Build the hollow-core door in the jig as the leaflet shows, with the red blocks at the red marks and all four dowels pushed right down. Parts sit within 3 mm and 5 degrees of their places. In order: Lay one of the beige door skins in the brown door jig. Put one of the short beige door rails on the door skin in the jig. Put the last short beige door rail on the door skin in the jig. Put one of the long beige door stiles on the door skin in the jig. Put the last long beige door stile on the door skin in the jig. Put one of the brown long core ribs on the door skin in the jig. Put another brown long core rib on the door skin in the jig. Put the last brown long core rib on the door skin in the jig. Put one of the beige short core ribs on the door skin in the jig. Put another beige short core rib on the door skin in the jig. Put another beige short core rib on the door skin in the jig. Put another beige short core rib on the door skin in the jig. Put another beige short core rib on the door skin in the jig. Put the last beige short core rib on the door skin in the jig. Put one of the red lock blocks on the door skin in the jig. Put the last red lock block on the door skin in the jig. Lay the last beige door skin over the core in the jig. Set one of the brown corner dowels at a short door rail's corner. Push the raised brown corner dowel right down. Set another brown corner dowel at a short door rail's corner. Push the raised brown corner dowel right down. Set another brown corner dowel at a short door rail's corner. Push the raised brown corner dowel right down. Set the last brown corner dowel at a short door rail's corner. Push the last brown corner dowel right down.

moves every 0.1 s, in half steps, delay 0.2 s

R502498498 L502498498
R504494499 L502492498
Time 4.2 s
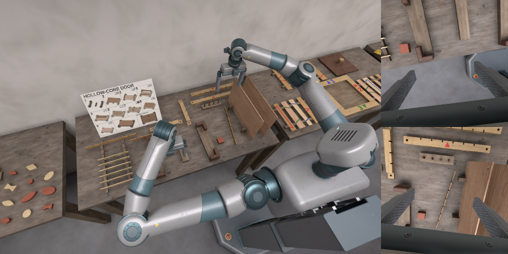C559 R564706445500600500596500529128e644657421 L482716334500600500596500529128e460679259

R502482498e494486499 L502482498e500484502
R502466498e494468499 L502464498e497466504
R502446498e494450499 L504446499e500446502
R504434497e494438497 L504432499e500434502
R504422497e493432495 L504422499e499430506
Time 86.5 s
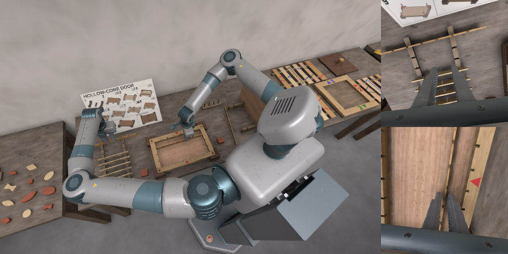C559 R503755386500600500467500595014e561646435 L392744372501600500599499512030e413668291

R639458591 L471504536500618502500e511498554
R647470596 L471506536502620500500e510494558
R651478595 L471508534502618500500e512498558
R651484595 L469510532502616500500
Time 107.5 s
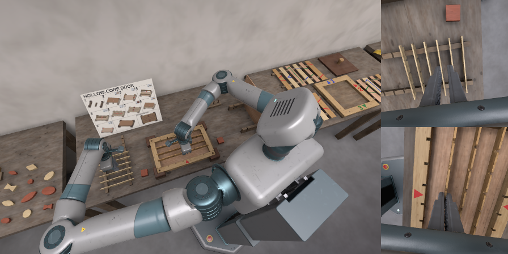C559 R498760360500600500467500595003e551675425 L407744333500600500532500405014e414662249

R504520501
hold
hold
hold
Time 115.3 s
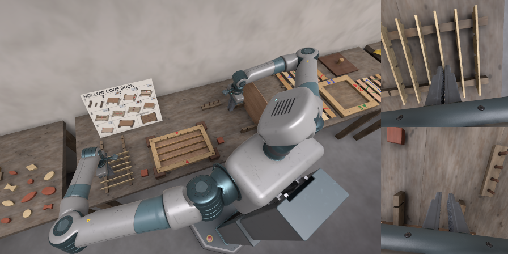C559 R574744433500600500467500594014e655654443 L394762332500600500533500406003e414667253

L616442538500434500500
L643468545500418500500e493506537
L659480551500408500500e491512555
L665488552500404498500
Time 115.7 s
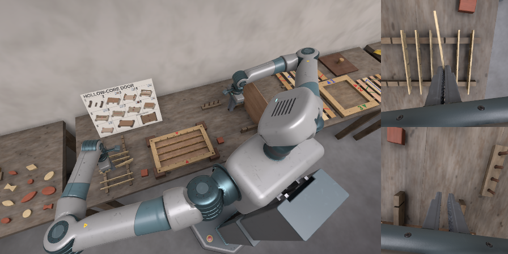C559 R574744433500600500467500594014e655654443 L406749336499600500555501417003e414665253

L667492553500402498500
L667498553500402498500
L667502553500402498500
L665508552500402498500e504550620
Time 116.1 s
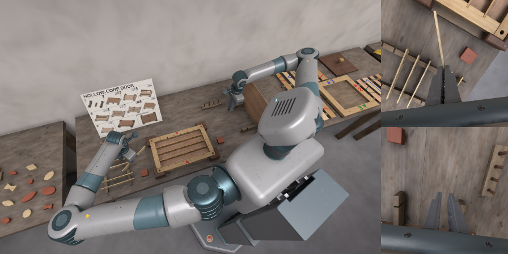C559 R574744433500600500467500594014e655654443 L428747343499600500586501449003e413667260

L663512552500402498500
L645516546500412498500
L618520538500426498500
L580528523500450498500
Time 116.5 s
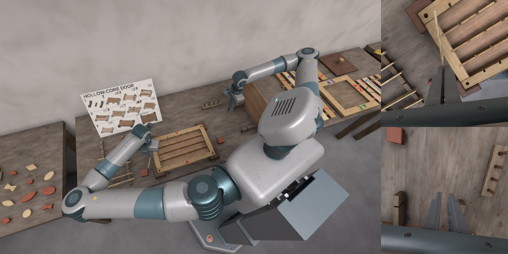C559 R574744433500600500467500594014e655654443 L457749353499600500600501506003e414677283

R500498498 L545534512
L522530503
hold
hold
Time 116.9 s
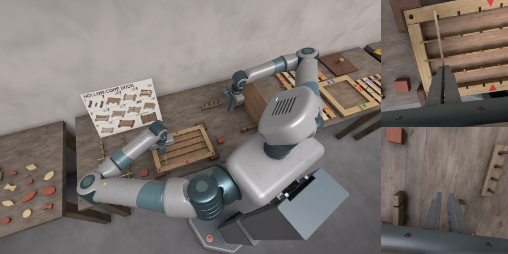C559 R574744433500600500467500594014e655654443 L470753357500600499595500532003e416684291

hold
hold
hold
hold
L498498498
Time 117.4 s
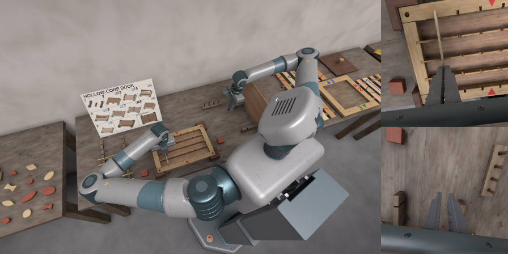C559 R574744433500600500467500594014e655654443 L471755357500600500594500533003e417685291

hold
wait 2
L498502498502500500500
L498508498
L499516496
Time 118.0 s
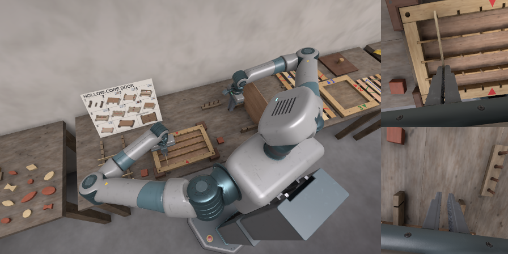C559 R574744433500600500467500594014e655654443 L470755357500600500594500533003e417684291

L500520498
L500522498
L502524498
L500526498
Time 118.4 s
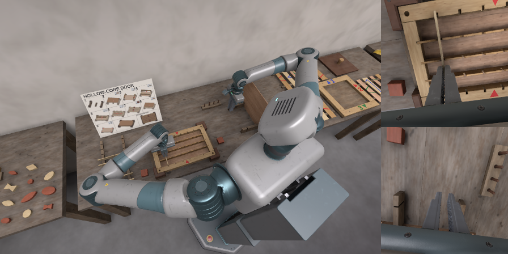C559 R574744433500600500467500594014e655654443 L470758357500600500594500533003e417685290

L500526498
L500522498
hold
hold
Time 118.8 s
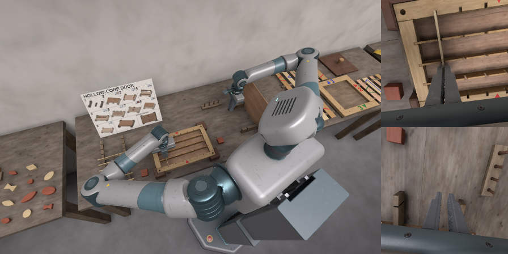C559 R574744433500600500467500594014e655654443 L470762357500600501595499533003e417687290

hold
L500502498502500500511
hold
hold
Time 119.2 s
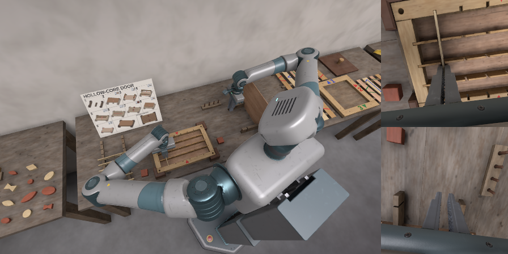C559 R574744433500600500467500594014e655654443 L470763357500600500595500533015e418688290

hold
L500490498
L498462498
L493430495500496500510
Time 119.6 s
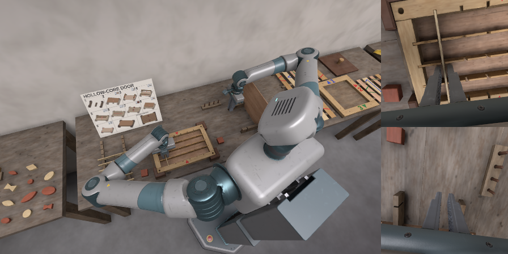C559 R574744433500600500467500594014e655654443 L470763357500600501595499533014e418688290

L464414481500474500500e479446473
L428418462500448500500e475438432
L389438443500420500500
L364456429500402500500
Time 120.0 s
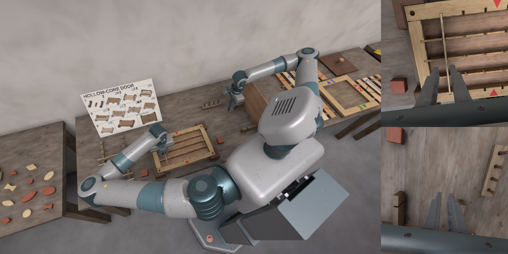C559 R574744433500600500467500594014e655654443 L466752355500600501590500543024e415682286

L349472421500390500500
L343482419498386500500
L341490420500384500500
L343496420500384500500
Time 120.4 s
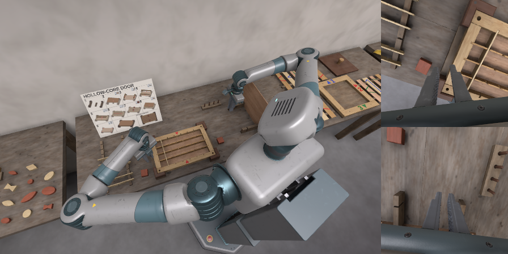C559 R574744433500600500467500594014e655654443 L446747345500600501560499580024e413675270

L343502420500386500500
L351506424500392502500
L381516438500414502500
L417524457500440502500e505486476
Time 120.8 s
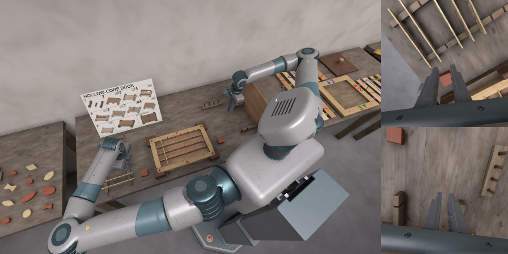C559 R574744433500600500467500594014e655654443 L421746333501600500501500600024e415669250

L457522476500466502500e501492494
L481512489e500498500
hold
hold
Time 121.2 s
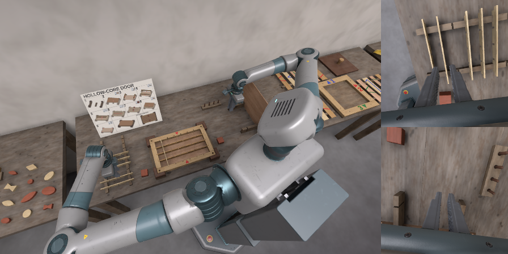C559 R574744433500600500467500594014e655654443 L407750327500600500467500595024e416665243

hold
hold
hold
hold
L504498501
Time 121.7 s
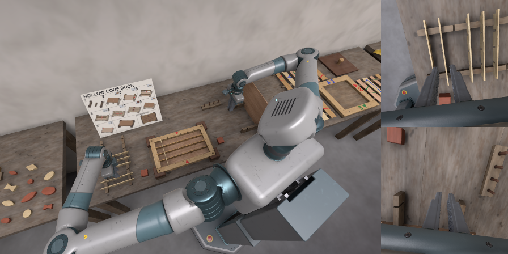C559 R574744433500600500467500594014e655654444 L407750326500600500467500594024e416666243

L504498503
hold
hold
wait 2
L502530498
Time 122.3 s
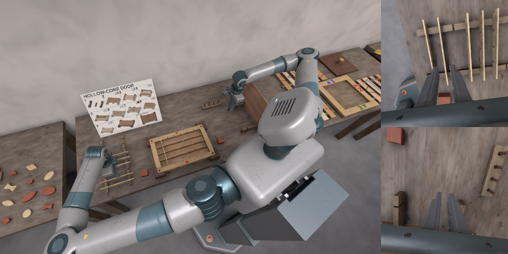C559 R574744433500600500467500594014e655654444 L408750327500600500467500594024e416666243

L500562500
L500588500498500500500
L500588500
L502572498
L502550498
